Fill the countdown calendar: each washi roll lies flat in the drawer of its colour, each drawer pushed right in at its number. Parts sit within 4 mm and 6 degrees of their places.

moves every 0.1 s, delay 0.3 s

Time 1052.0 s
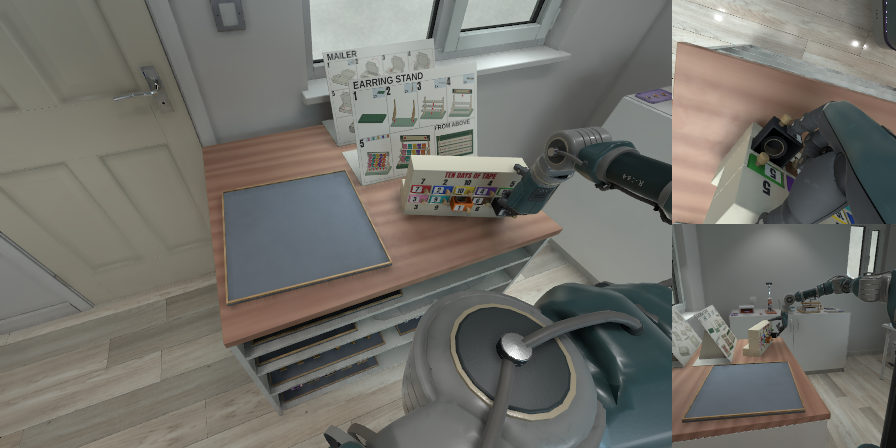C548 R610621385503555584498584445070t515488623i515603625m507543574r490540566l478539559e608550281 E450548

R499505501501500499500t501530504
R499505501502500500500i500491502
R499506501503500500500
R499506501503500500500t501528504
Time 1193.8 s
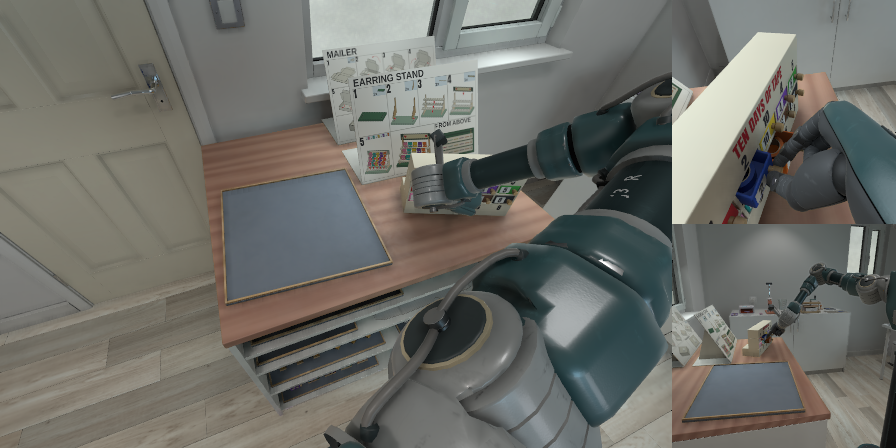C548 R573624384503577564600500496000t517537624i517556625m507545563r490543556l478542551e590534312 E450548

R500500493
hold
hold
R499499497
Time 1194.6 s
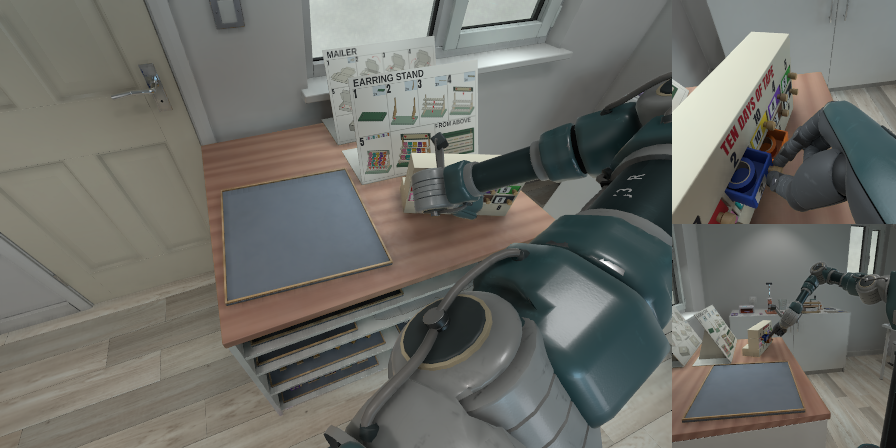C548 R572624381503577564600500496000t516537624i517556625m507545563r490543556l478542551e590533311 E450548

Rt500499500i499500500
Rt500499500i499501500
Rt500499499i500501499
Rt500499499i500502499
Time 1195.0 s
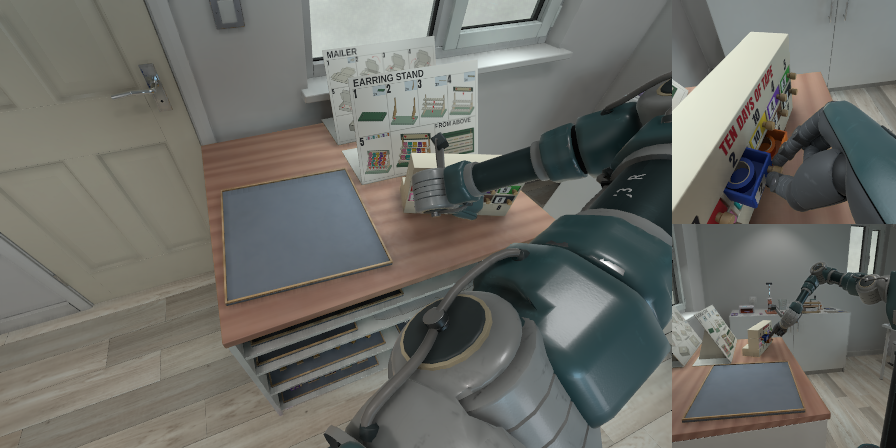C548 R573624381503577564600500496000t517536625i517557626m507545563r490543556l478542551e590533311 E450548

Rt499495500i499506500m500500502r500499501l500499501
Rt499492500i499508500r500499502
Rt499494500i499506500m500499507r500498506l501498505
Rt499498500i499503500m500499504r500499504l501499504
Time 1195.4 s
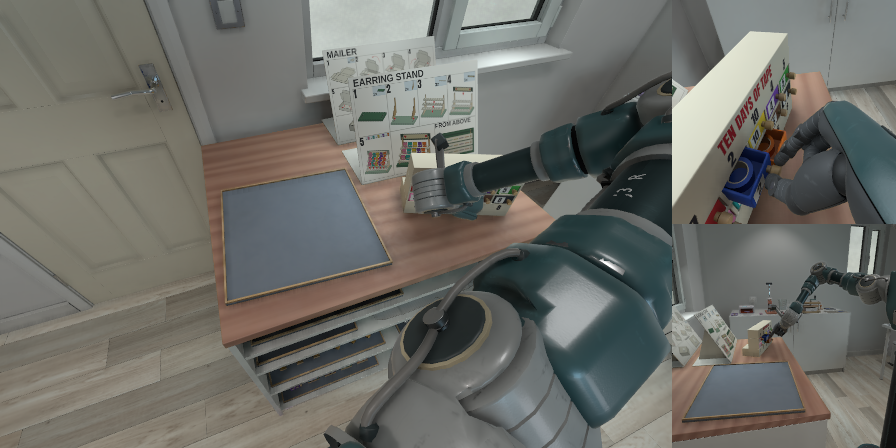C548 R573624381503577564600500496004t517533624i517559625m507545563r490543556l478542551e590533311 E450548

Rm500499507
Rm500500505r500498503l501499503
R499498499m500500505r500498503
R499495498r500499503
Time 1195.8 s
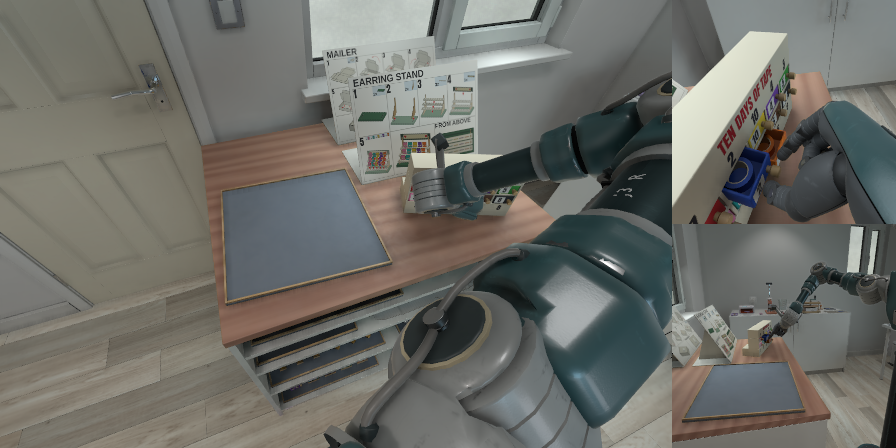C548 R573624381503577564600500496013t515527624i515566625m507544569r490541561l478540555e590533311 E450548

R499491496r500500502l500500502
R499487494
R499483492r500501501
R499482494498504502500r500501501
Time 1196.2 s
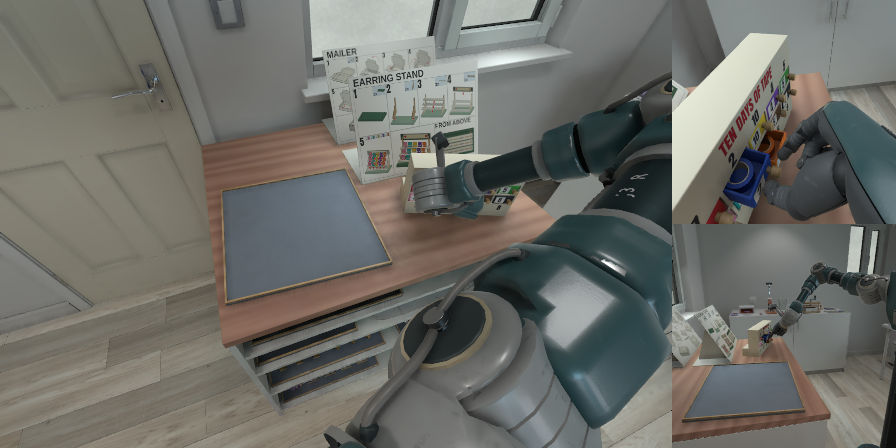C548 R572623381502577564600500496013t515527624i515567625m507543574r490539564l479539558e590533311 E450548

R499484497496508504500t500497500i500503500
R499488501494512506500t500491500i500508500
R499490502493514507500t500486500i500513500
R498490503493515508500t500488500i500512500
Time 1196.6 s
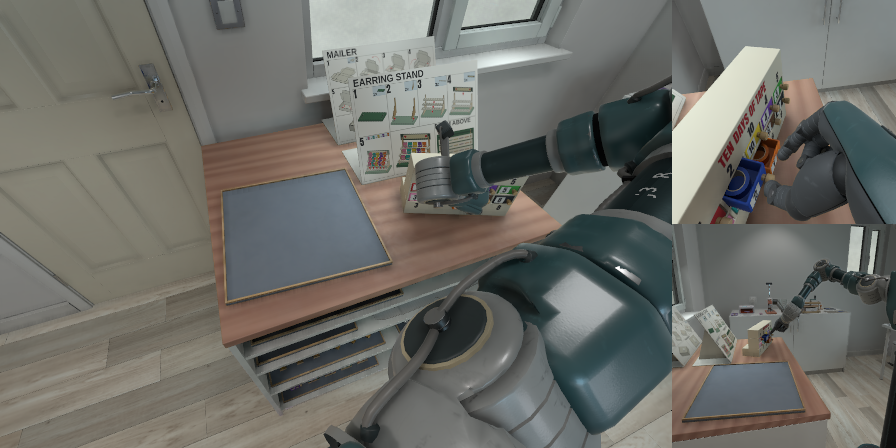C548 R572616379503578562600502492013t515527624i515567626m507543574r490540566l479539559e592529308 E450548

R498490503494515509500
R498490503495516510500
R499490502496516510500e501511503
R498491502497515510500t500499500
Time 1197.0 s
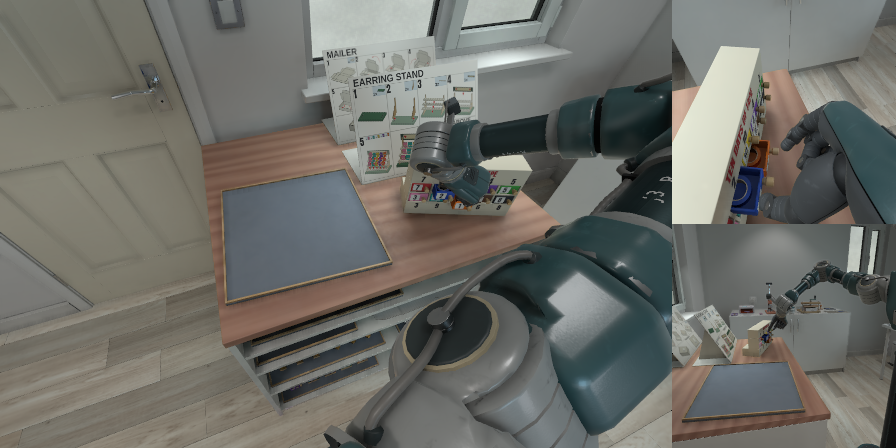C548 R572612379507584553595510472033t515514624i515580626m507543574r490540566l479539559e592530308 E450548

R498491503497515511500
R499491503498516511500
R499492503499516511500
R498493504500515510500
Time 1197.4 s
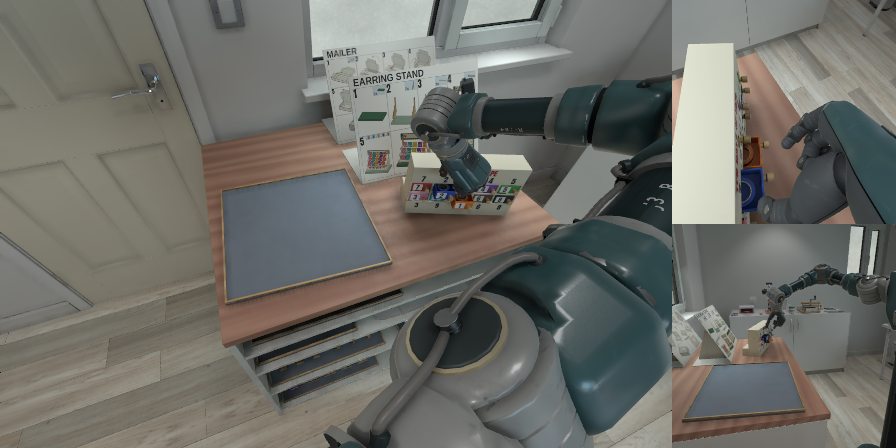C548 R571608381505588547584521450036t515512624i515582626m507543574r490540566l479539559e593533308 E450548

R498493504500515510500
R498495504501516510500
R498497505502516510500
R498500505503516510500
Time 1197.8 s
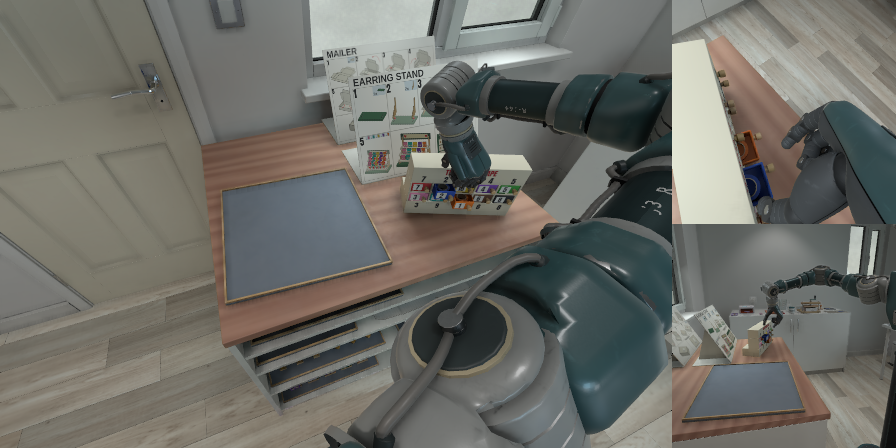C548 R571605383502589545566532432036t515512624i515582626m507543574r490540566l479539559e592536310 E450548

R498502505503515510500
R498504504504515510500
R498505503505516510500
R499506501505516509500
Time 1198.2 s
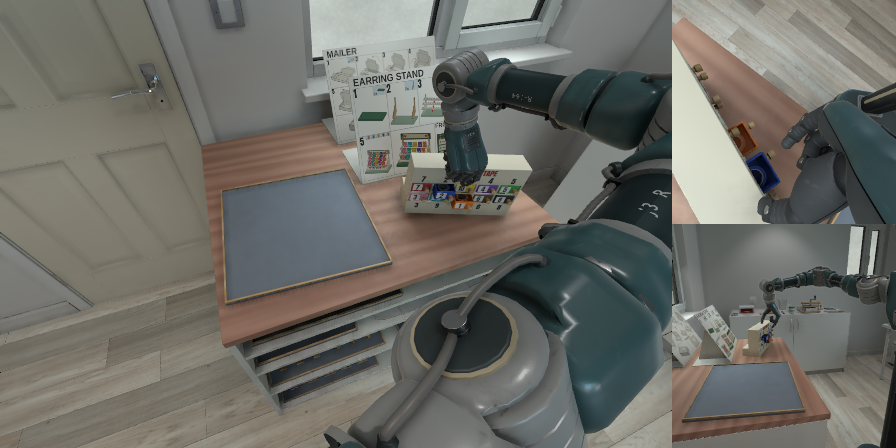C548 R570605385500588547543543420036t515512624i515582626m507543574r490540566l479539559e592537310 E450548

R499506501505516508500
R498507501506515508500
R498506501506514507500e504504496
R499505500504511505500
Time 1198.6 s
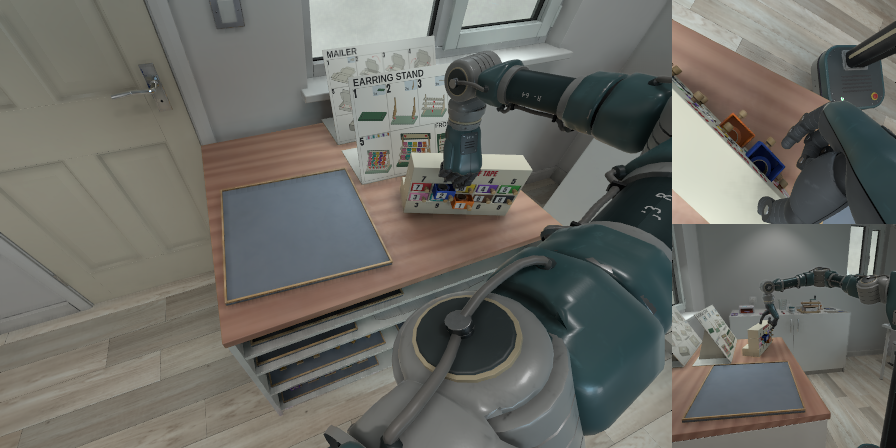C548 R569607387499585553518552416036t515512624i515582626m507543574r490540566l479539559e593538309 E450548

R499503500503507504500
hold
hold
R499499499500500500500
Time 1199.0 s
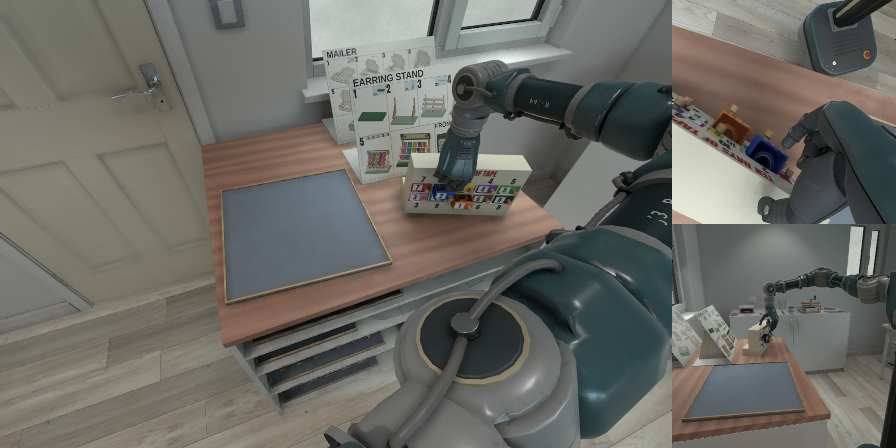C548 R569610388502581558497558419036t515512624i515582626m507543574r490540566l479539559e595539307 E450548

hold
R499500499
R500503499502500499500
R500507498504499499500
R500510497507499499500
R500513497509500499500
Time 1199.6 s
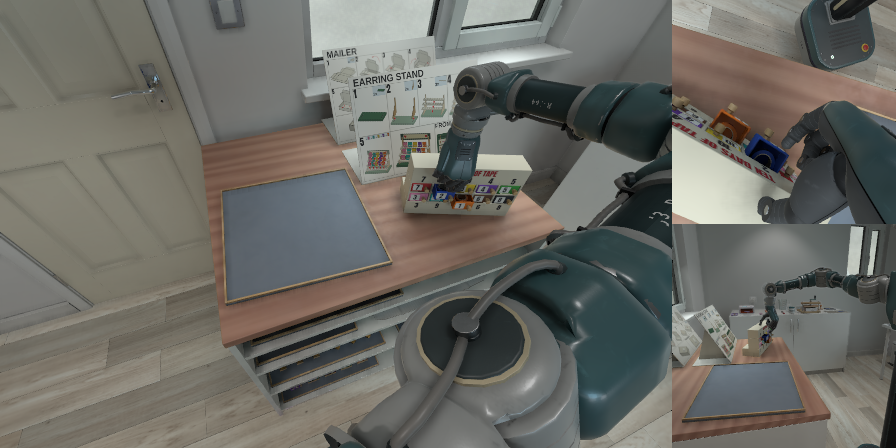C548 R569610388502581559495559420036t515512624i515582626m507543574r490540566l479539559e595539307 E450548

R499514497510500499500
R499515497510500499500
R499515498508500500500t501507501
R500513499506500500500t501512501
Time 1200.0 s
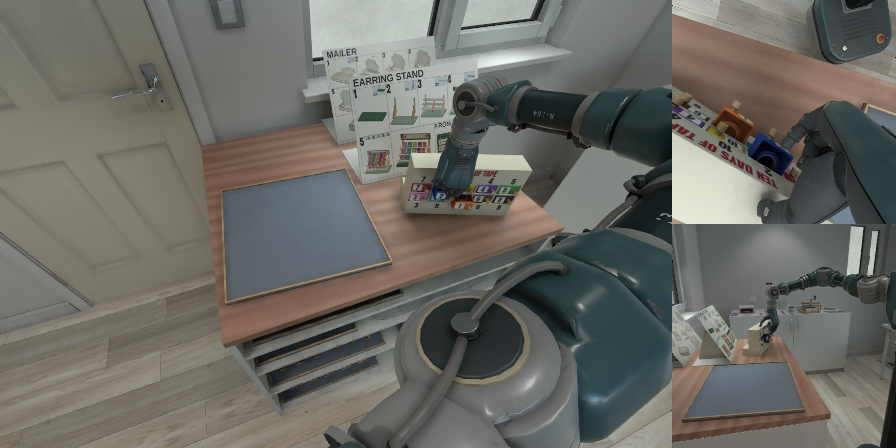C548 R569613388503575567497567426039t515509624i515582626m507543574r490540566l479539559e597537304 E450548

R499509501505499500500t501516501
R499504502504499499500t502520500
R499502503502500499500t502522500
R499501502501500499500t502523500
